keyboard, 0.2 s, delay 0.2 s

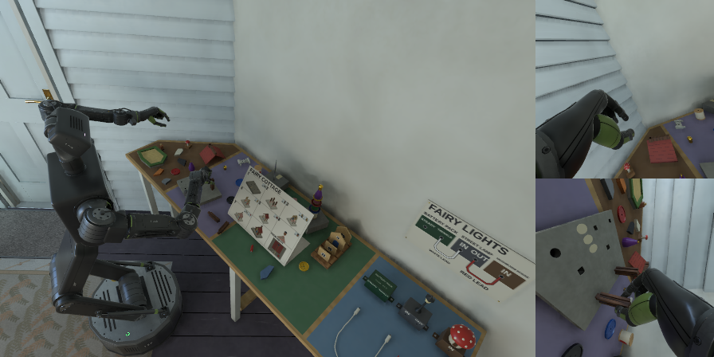R -222 1215 1194, 56 75 34, -58 7 81, 5, tips 17 33 124, 16 60 125, 6 45 62, -10 43 56, -22 42 51. L -476 974 1380, 64 74 21, -51 61 -60, 8, tips 15 -30 124, 15 -63 126, 6 -44 74, -10 -40 66, -21 -39 60. Base. Camera 2102, 5 70 71, 100 -7 0

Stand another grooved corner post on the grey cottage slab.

R> f3 s2 i1 l1 x5
